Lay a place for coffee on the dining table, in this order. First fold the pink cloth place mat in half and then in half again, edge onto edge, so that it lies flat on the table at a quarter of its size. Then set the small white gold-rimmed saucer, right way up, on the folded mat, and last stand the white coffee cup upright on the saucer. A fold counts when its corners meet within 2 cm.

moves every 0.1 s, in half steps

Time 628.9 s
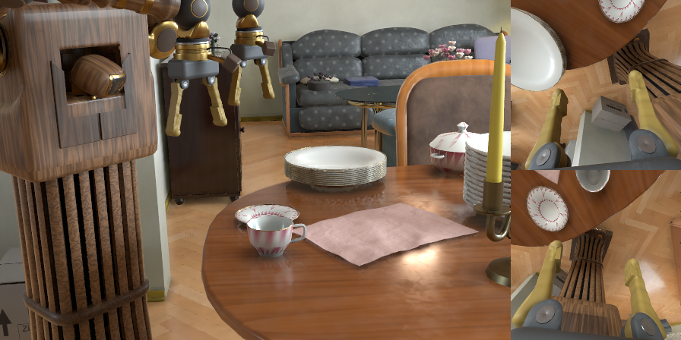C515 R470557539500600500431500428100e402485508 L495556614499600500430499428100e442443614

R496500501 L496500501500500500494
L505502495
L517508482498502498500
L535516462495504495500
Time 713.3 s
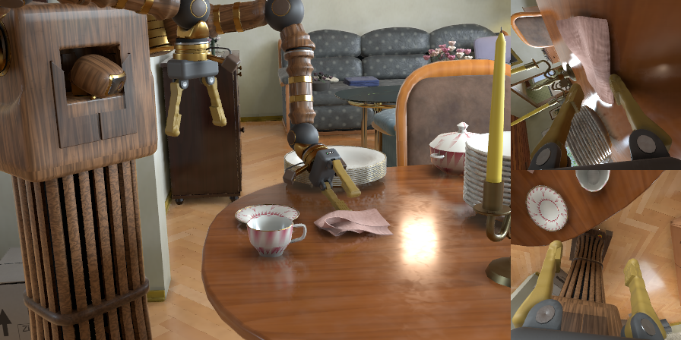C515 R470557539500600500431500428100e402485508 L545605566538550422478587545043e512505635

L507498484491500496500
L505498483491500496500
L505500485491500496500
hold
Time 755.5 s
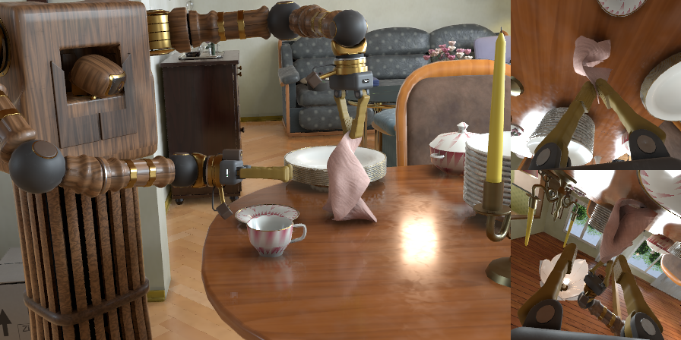C515 R513583555599503486513520597060e399565520 L547570570503600494446507584002e514511646

hold
L496496503
hold
hold
hold
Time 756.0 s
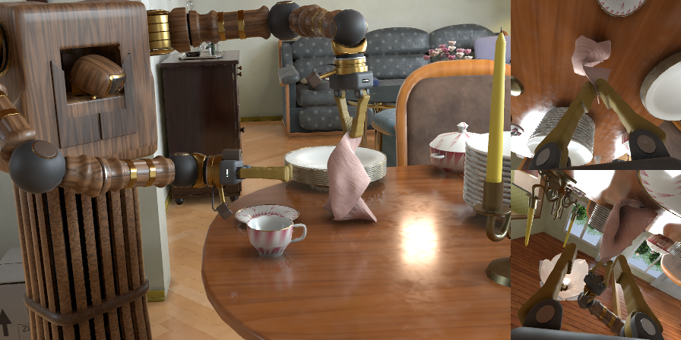C515 R513583555599503486513520597060e399565520 L547569570503600494446507584002e514511646

L495498503
hold
hold
L497498505
hold
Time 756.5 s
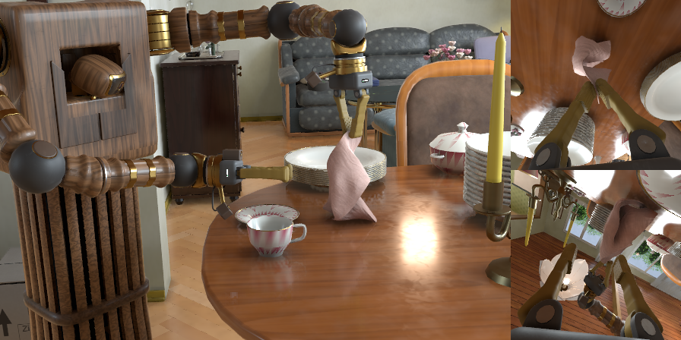C515 R513583555599503486513520597060e399565520 L547569570503600494446507584002e514511646

hold
R500508502503498505500
R504520501509496513500
R510530500512492520500
R512536500515490523500
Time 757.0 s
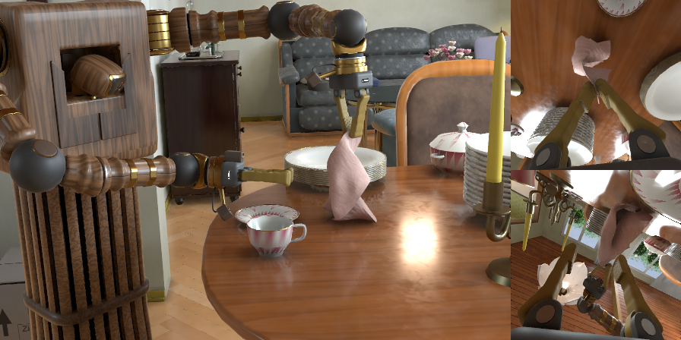C515 R514586555599508488511518598060e399564519 L547569570503600494446507584002e514511646

R514540499518490527500
R513542502518490527500
R513540502518490527500
R513542502518488529500 L496498503
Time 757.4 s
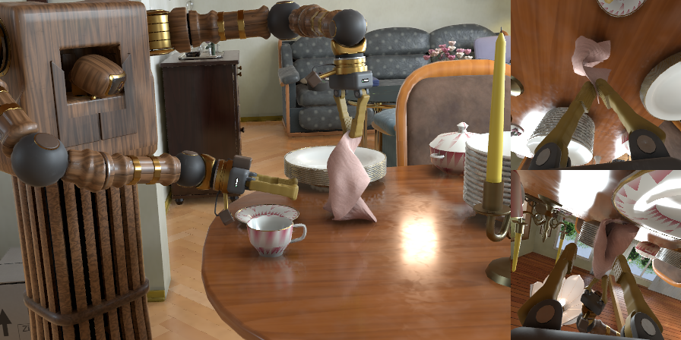C515 R516592555598521493504511599060e401561518 L547569570503600494446507584002e514511646

R512538500516488527500
R510536500515490525500
R506526501512492518500
R502514502
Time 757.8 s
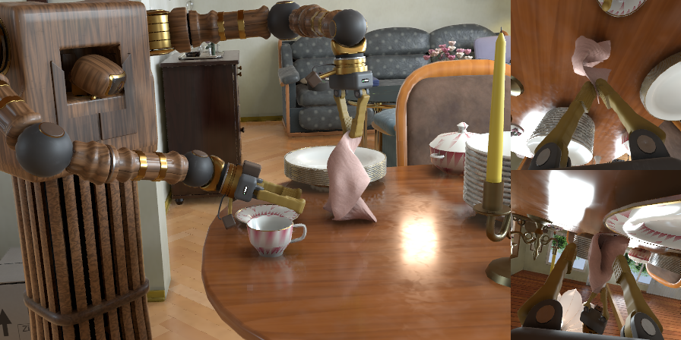C515 R518598555594535501498502600060e404556517 L547569570503600494446507584002e514511646

R500504502503498505500
hold
hold
hold
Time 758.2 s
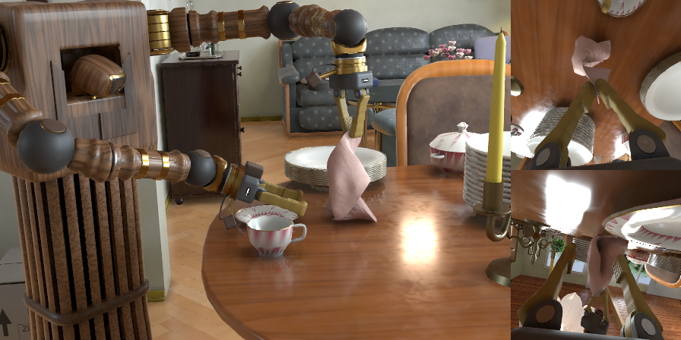C515 R519599555593538503496500600060e405555517 L547569570503600494446507584002e514511646

R508502498500506500500
R519504494500512498500
R531506492500516498500
R534506489500518498500
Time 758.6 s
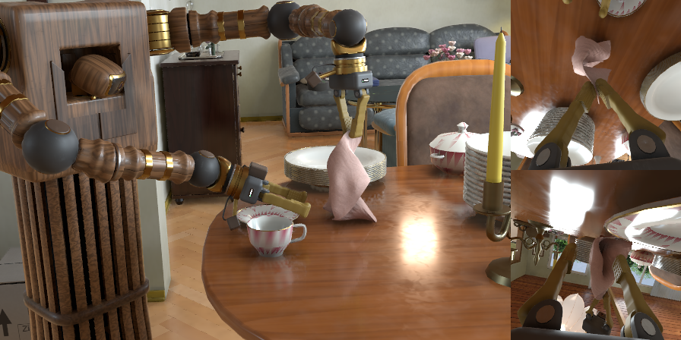C515 R521600554593537500500500600060e406556520 L547569570503600494446507584002e514511646

R533506491500514498500
R527504494500512498500
R522504496 L493498504
R518504500 L490498502
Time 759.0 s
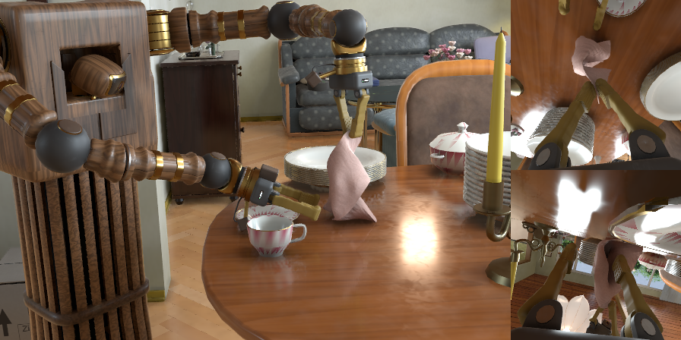C515 R527601552593536493508500600060e410557526 L547569570503600494446507584002e514511646

R516502501 L488498502
R516502501 L488498502
R516502501 L486498503
R516502501 L486498503
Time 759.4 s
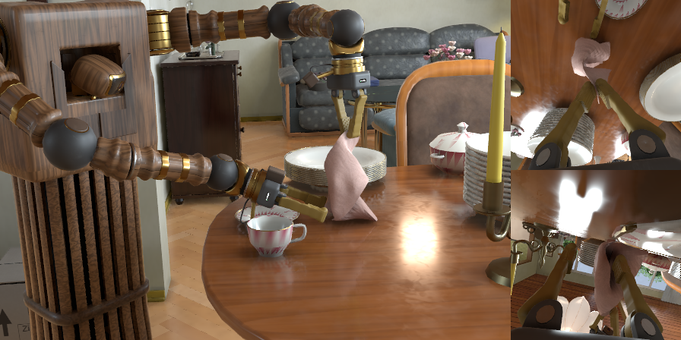C515 R530602552593536492508500600060e412557529 L546569570503600494446507584002e514510647

R516502501 L486498503
R515500501 L486498503
R514500499 L486498503
R512500498 L486498503
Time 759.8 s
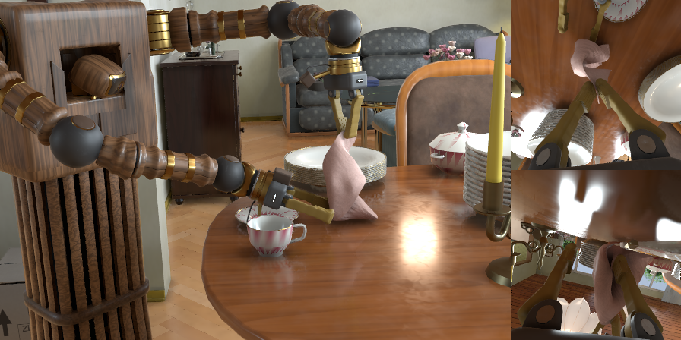C515 R533603552593536492508500600060e414557533 L544570570503600494446507584002e514510647

R510498498 L486498503
R507498496 L486498503
R507496496 L486498503
R507492496 L486498503
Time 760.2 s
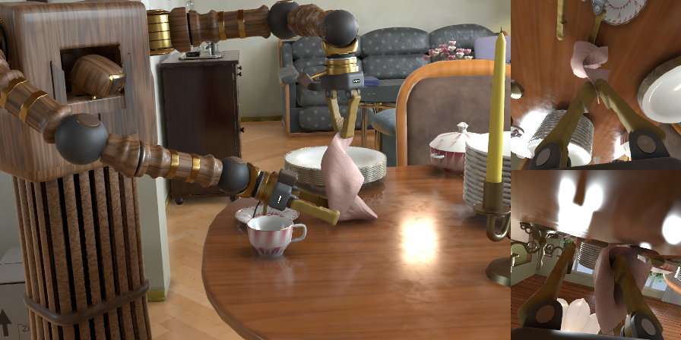C515 R536603551593536492508500600060e415556535 L542570570503600494446507584002e514510648

R505486495500502500500 L486498503
R501482494500504500500 L486498503
R499480494 L488498502
R497480495500504500500 L488498502
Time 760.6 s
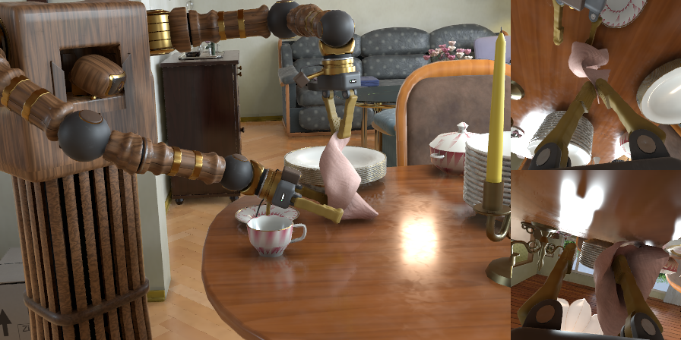C515 R537602550593536491510500600060e416555536 L541570570503600494446507584002e514510648

R497480495500504500500 L490498502
R497480495
R495484497
hold
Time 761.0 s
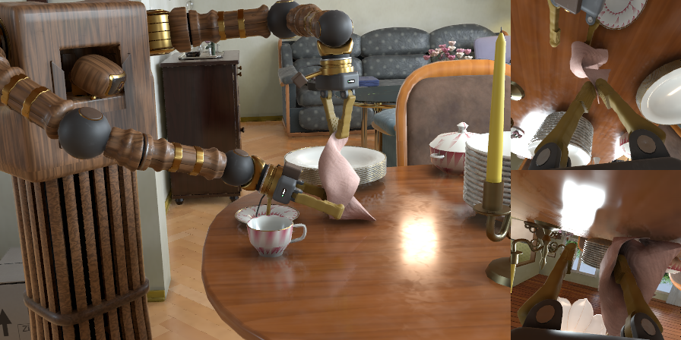C515 R538599549593536489511500599060e417553535 L540570570503600494446507584002e514510649

hold
hold
R494496501
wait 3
R493500506
R494504509
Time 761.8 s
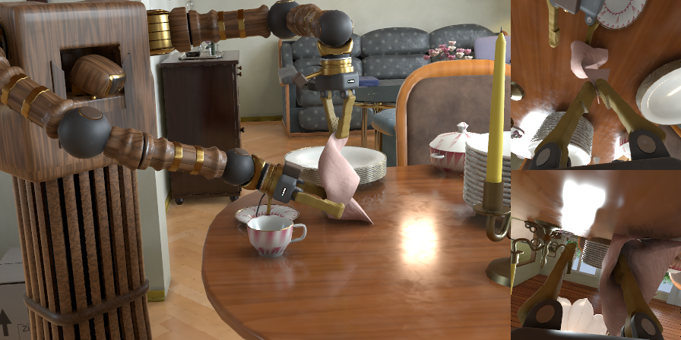C515 R538599549593536489512500599060e417553535 L540570570503600494446507584002e514510649

R493504514500502498500
R495502517
R495496517500504500500
R497490517
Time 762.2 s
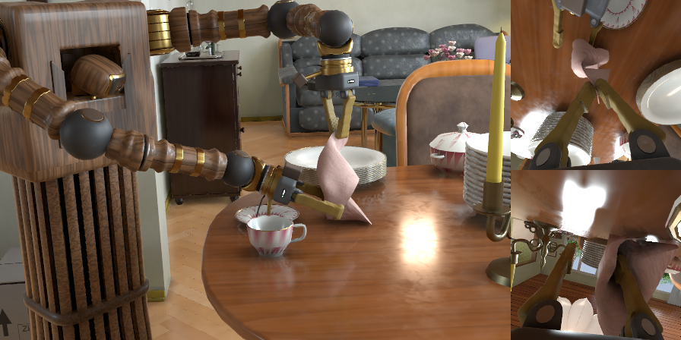C515 R538600551593536489512500599060e417554537 L540570570503600494446507584002e514510649

R497482513498502500500
R494474509
R491466506500498500500
R491464504500496500500
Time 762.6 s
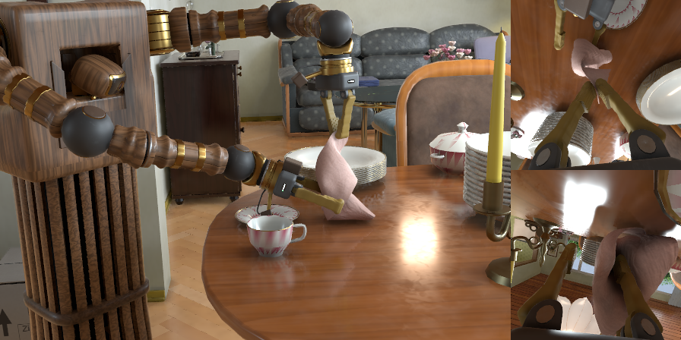C515 R538598553592536488513500599060e418553537 L540570570503600494446507584002e514510649

R491464504500494500500 L500496502500504500500
R491464504500494498500 L507496503500510500500
R491462504499494496500 L511496502500514500500
R489462504499494494500 L513498502500516500500
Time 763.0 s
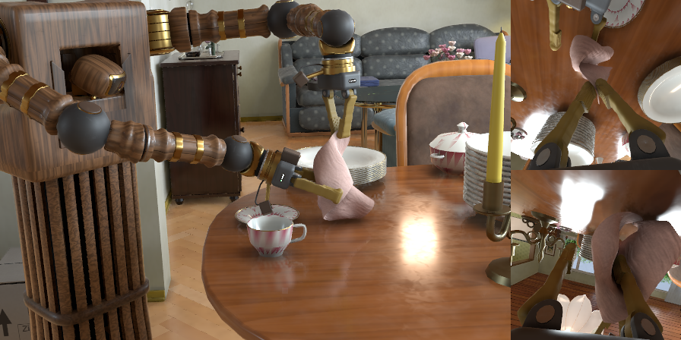C515 R537593553593536490511500599060e417550532 L541569570503600494448507585002e514510648

R491460504498494492500 L512498500500516498500
R491460504500492490500 L512498500500516498500
R491460504500492488500 L512496500500516498500
R489460506500490488500 L513496502500518500500
